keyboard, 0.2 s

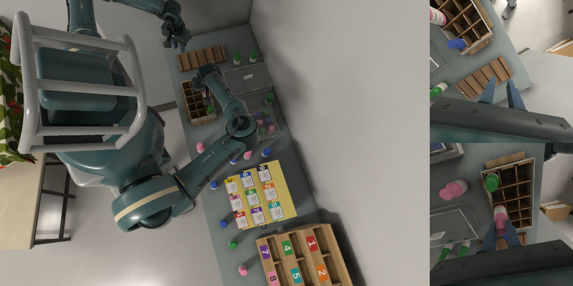R -40 1052 544, -7 97 23, -96 0 -26, 20. L -155 1023 722, 0 100 0, -87 0 50, 25. Base. Camera 1973, 0 96 28, 100 0 0

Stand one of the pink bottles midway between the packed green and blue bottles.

R> f17 s1 x20
